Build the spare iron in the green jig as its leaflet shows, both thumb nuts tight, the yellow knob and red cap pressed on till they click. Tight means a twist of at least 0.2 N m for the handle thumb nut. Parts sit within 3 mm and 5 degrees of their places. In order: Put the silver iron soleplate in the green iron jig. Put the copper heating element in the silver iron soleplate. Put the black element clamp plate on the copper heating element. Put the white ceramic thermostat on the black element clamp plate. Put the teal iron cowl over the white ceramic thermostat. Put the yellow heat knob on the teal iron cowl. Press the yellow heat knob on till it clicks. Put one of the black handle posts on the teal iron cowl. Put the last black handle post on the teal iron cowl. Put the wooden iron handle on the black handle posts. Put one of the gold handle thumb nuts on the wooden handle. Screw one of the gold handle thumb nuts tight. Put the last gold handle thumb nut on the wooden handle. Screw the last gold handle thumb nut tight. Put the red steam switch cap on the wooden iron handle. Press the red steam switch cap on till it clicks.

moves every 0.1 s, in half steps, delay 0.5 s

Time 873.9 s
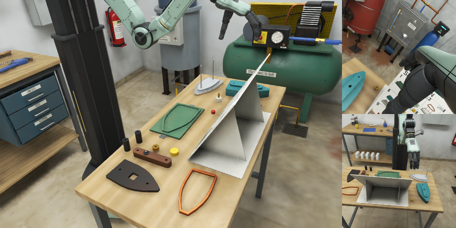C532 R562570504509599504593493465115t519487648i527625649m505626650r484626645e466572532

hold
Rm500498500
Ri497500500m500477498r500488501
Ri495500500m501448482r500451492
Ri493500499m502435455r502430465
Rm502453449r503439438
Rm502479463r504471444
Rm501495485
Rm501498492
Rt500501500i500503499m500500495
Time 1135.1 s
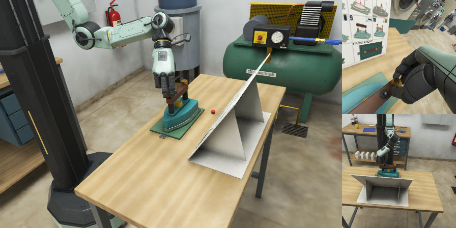C532 R491610468501600500486500401016t519538648i530574649m507573648r487552568e406565522

R498500499500426500500
R501500498500428497500t500497500m500502500r500499502
R500500500500430497500i500501500m500502501r500498506
R498498499501436498500i500501500m501502501
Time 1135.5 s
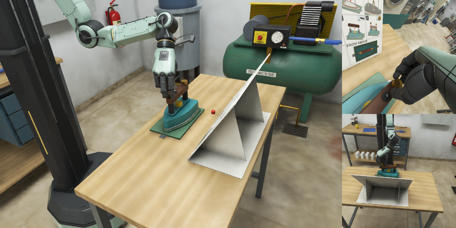C532 R491610468500600500489500401020t519536649i530575650m507575648r487552568e410563521

R498498499501438498500r500499506
R500500500500440497500r500499506
R500500500500440497500r500499505
R500500500501440498500r500499504
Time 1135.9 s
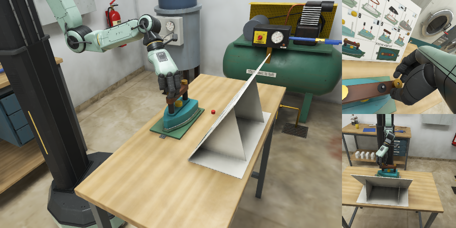C532 R491611468500600500544500410025t519533649i530578650m507577648r487552569e396568522

R498500499500442500500
R500500497500442500500i500501500
R501500498503438500500
R500500500503436500500m500501500
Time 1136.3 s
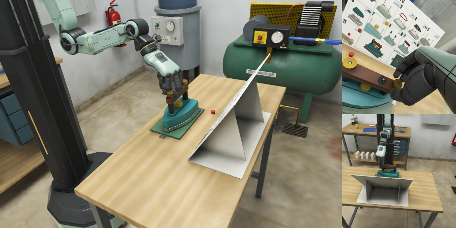C532 R491610468500600500580500441027t519533649i530579650m508579649r487549577e390570522

R500500500502432501500
R500500500502428501500
R501500498502426501500
R500500497502422501500
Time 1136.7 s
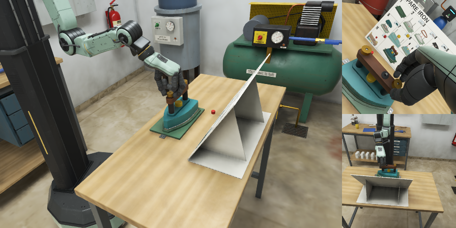C532 R491610468500600499598500483027t519533649i530579650m508579649r487549580e390569518

R498500499502416501500
R499500502502414501500
R500498500502414501500
R500498500500414503500t500502500m500499500
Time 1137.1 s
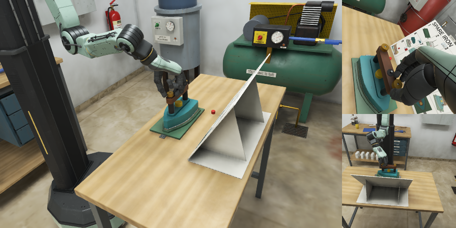C532 R491610468500600499596500528028t519533649i530580650m508580649r487549580e398565509

R500498500500416503500t500505500i500497500m500496500
R502498501500422503500
R500496503500450503500t500504500i500496500m500496500
R499496502t500499500i500496500m500496500
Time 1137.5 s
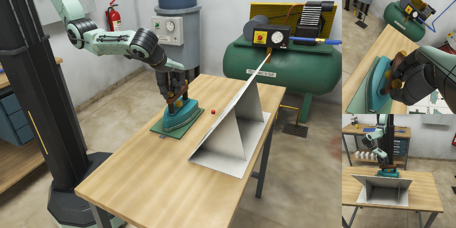C532 R491611468501600499554500584028t519533649i530580650m508580649r487549580e411556496

hold
Rt500505499i500499500m499500500
R500500500500502500500t501516496i499496499m500496498r500500497
R500502500500522500500t502522494i499493498m500493497r500500496
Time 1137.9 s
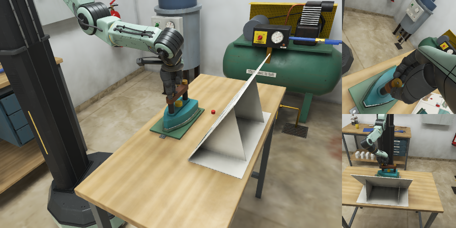C532 R491611467501600500502500600022t519536649i530578650m508577649r487549580e427542488

R500502503500548500500t502521493i499492497
R500500503500568500500t502522492i499490496m499492496r500500497
R500500503500580500500t503524491i498490496m499491496r500500497
R500500503500586500500t503525491i498489496m499490496r500500497
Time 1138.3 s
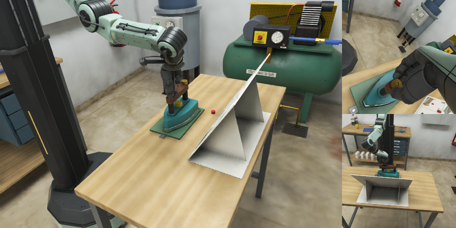C532 R491610468500600500495500600019t519536649i530575650m508574649r487549580e430540487

R500500503500588497500r500500497
R500500503500586497500r500501497
R502500504500584497500m500491496r500501497
R502500504500580500500
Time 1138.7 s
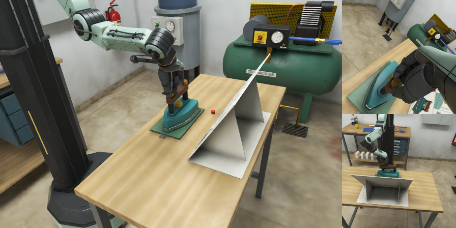C532 R491610467500600500526500597015t519539648i531574649m508573649r487549575e422547490

R502500504500576500500r500501497
R503500502498572499500
R503500502498570499500
R503500502500566497500t503524491i498490497m500492496r500501499
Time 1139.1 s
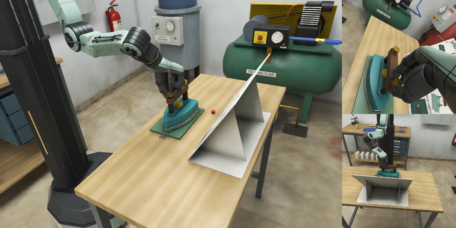C532 R491610467500600500584500555014t519539648i531574649m507572648r487549571e405560501

R503500502500564497500
R503500502498562499500
R504500501498560499500
R504500501498560499500
